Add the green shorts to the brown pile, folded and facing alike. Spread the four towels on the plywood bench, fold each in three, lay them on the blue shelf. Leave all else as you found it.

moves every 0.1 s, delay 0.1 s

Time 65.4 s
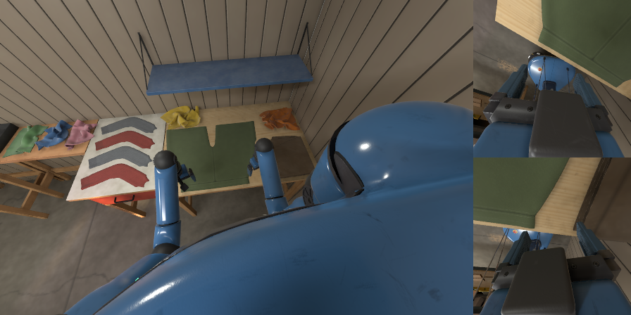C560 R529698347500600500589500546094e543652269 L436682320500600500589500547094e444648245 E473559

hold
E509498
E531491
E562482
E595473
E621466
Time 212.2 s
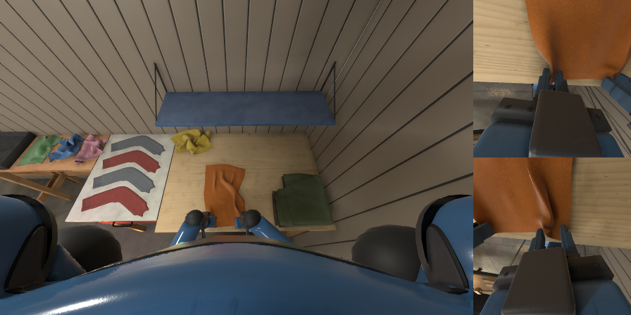C558 R506725287483598509597515519040e573649229 L468725287517598509599483500029e435644209 E500558

L500500500
hold
R500500500 L500500500
hold
R501499500500500500503 L500499500
R502492501 L498493501
R505485503500501500504 L494485503500499500503
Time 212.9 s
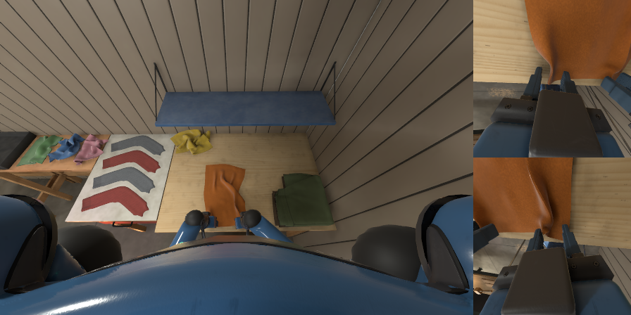C558 R506723287483598509597515519040e573649228 L468724287517598509599483500040e435644208 E500558

R513481507500502499500 L485480507500499502500
R521479511500503497500 L477479511501499503500
R527481514501504496500 L472481514501500504500
R530484516501505495500 L469484515501500505500
R530486517501506495500 L468486517502499506500
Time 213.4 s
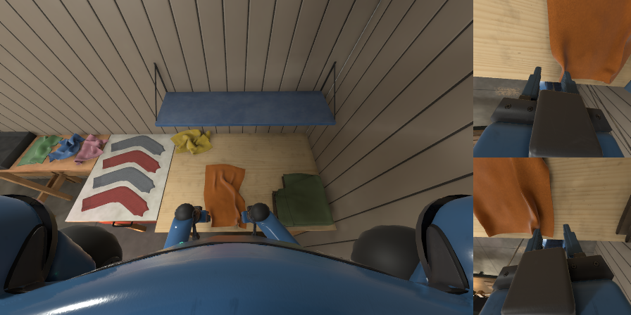C558 R520712295489599510599510512044e571648223 L453712294511599511599489501043e445644208 E500558

R530487517501506495500 L467487517502499506500
R531488517501506494500 L467487517501500506500
R530488517502506494500 L468488516501500506500
R524490514501505495500 L474491513501500505500
R518493510501504497500 L482493509501499504500
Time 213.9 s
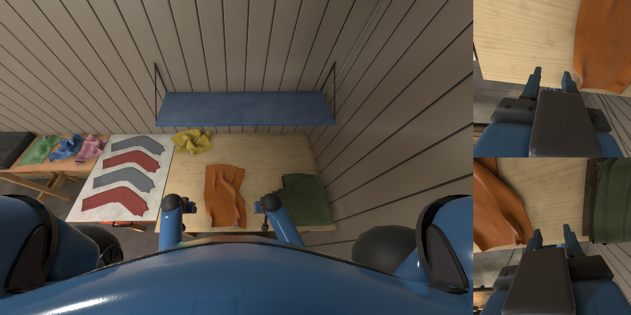C558 R534706303499599513600501502044e565648221 L437706302501599513600499502043e452647215 E500558

R509497505501502498500 L490496505
R503499501 L497499501500500501500
hold
hold
R498501500500497500503
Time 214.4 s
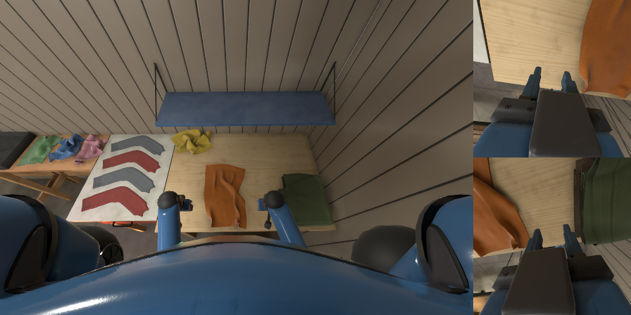C558 R536706304500599514600500502044e564648221 L436706302500599513600500502043e453647216 E500558

R496502501499492499505
R494503501499488499500
R492504500499486499509
R491504500499484499500
R492504500499483499503
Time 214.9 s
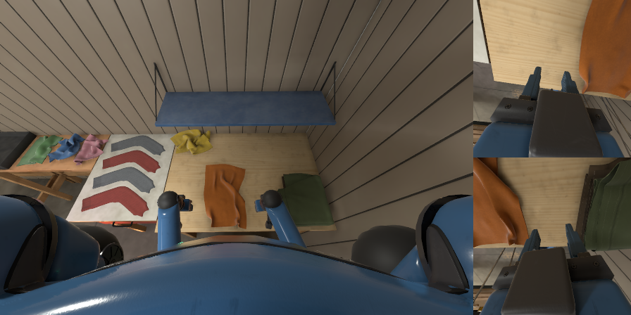C558 R532708304499599512597498524053e564649223 L436706302500599513600500502043e453647216 E500558

R492504500499484498500
R492504500499484498504
R492504500499484499500
R492504500499484499503
R491504500499484499500
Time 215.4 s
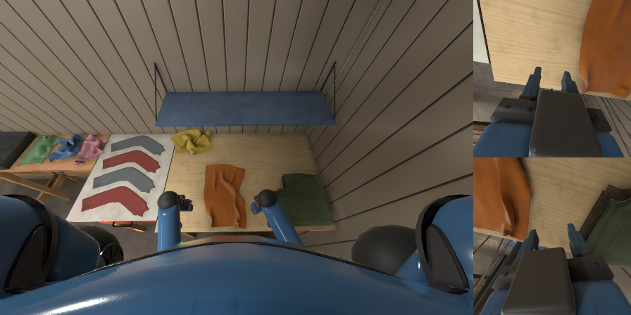C558 R528710304499600509583496555063e564650226 L436706302500599513600500502043e453647216 E500558

R492504499499484499504
R492504500499484499500
R491504500499484499503
R491504500499484499500
R492504500499484498503
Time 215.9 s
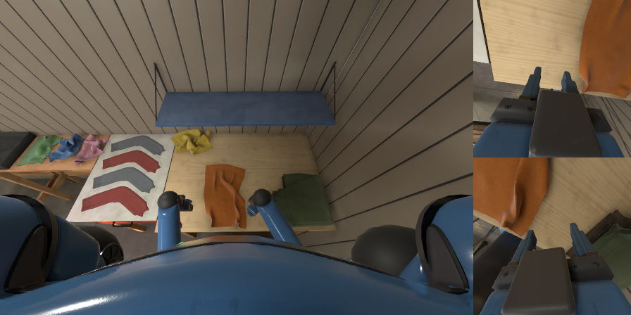C558 R523713304498600507564496576070e563650230 L436706302500599513600500502043e453647216 E500558

R492504500499484498500
R492505500499484499503
R491505500499484499500
R490505500498484499503
R490505500498484499500
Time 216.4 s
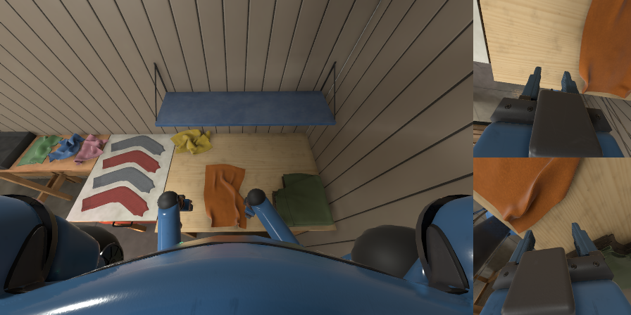C558 R518716304499600504535497594079e562651234 L436706302500599513600500502043e453647216 E500558

R490506500499484499500
R488508500499484499500
R486509500498484500500
R485513500498484500500
R485517500498486500500
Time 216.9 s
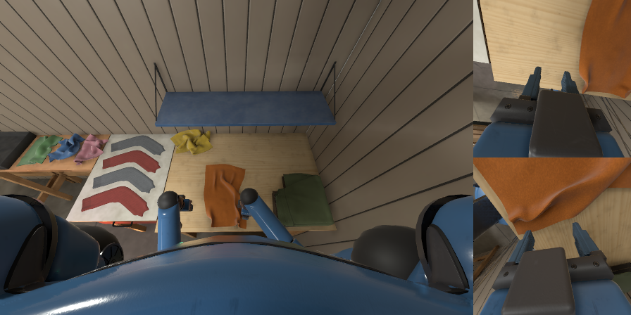C558 R511721304500600501507499600079e559652240 L436706302500599513600500502043e453647216 E500558

R490518500499491500500
R496515500
R499508499
R500502499500500500500
hold
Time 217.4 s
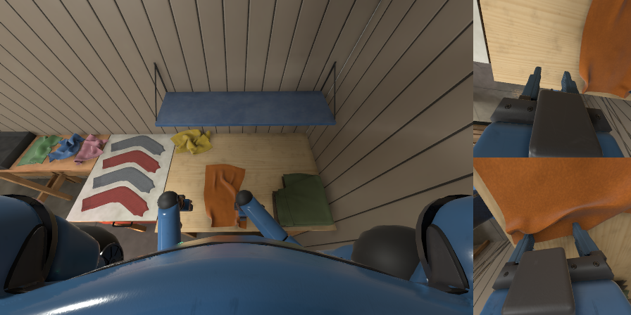C558 R508727303500600500499500600079e557652242 L436706302500599513600500502043e453647216 E500558

hold
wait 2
R500501500
R500502500
R500502500
R504502501
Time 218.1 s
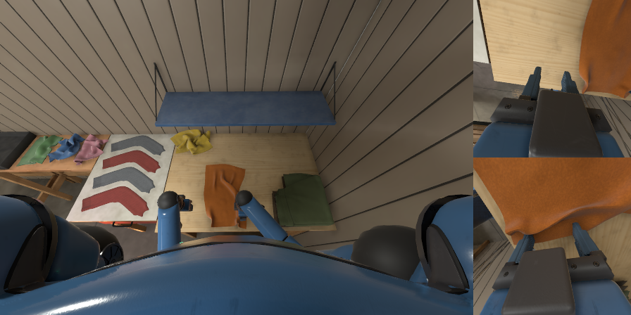C558 R508728304500600500499500600079e557652242 L436706302500599513600500502043e453647216 E500558

R510502502
R515501502
R516502501
R516502502
R516501502
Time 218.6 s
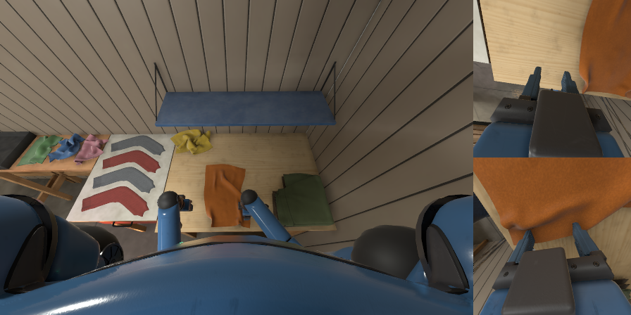C558 R516728305500600500499500600079e559652240 L436706302500599513600500502043e453647216 E500558

R517502501
R517502502
R516501502
R516502502
R517502502
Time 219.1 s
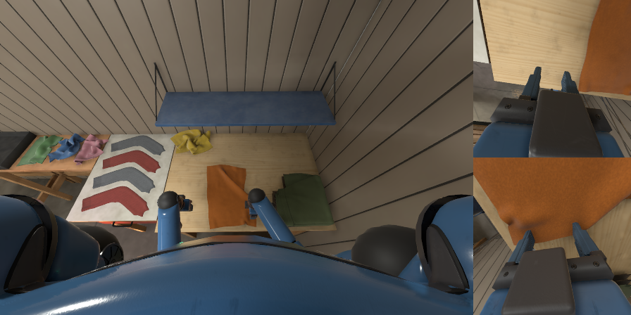C558 R524728306500600500499500600079e559652237 L436706302500599513600500502043e453647216 E500558

R517501502
R516501501
R516502501
R516502502
R516501502
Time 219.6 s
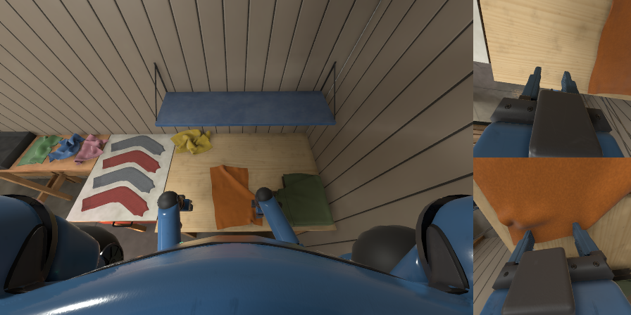C558 R532728308500600500499500600079e559651234 L436706302500599513600500502043e453647216 E500558

R517501502
R517502502
R513502502
hold
hold
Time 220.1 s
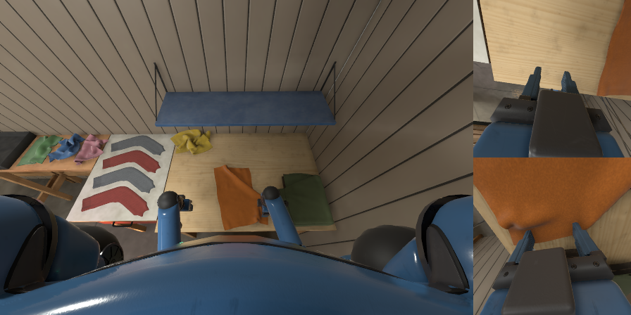C558 R538728309500600500499500600079e558651233 L436706302500599513600500502043e453647216 E500558

hold
hold
R501495499
R502487500
R504479506
R506475512
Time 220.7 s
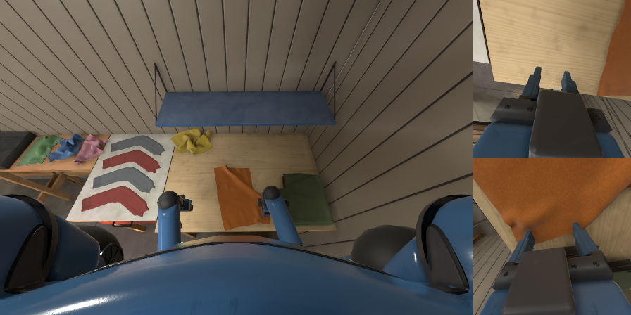C558 R539724309500600500499500600079e558651233 L436706302500599513600500502043e453647216 E500558

R508475517
R509478519
R508483517
R506488512
R503493506
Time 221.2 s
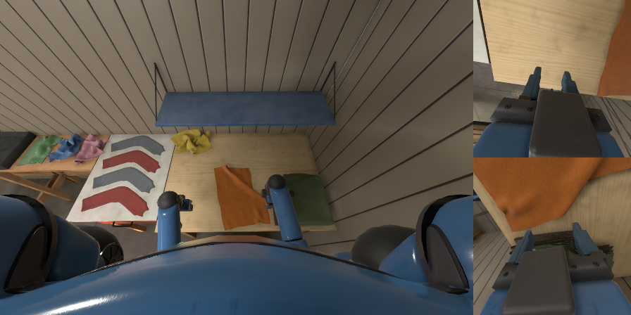C558 R543712318500600500499500600079e555652239 L436706302500599513600500502043e453647216 E500558

hold
hold
hold
L500499500
hold
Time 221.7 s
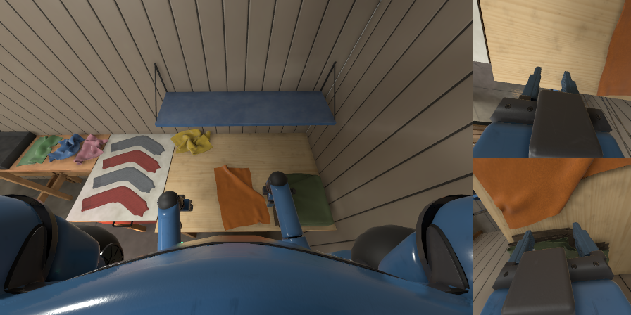C558 R544711319500600500499500600079e555652240 L436706302500599513600500502043e453647216 E500558

R500499500e500507501 Le500507500
Re500513501 L500499500e500513500
Re500516501 L500499500e500516501
Re500516502 Le500517501
Re500518503 Le500518502
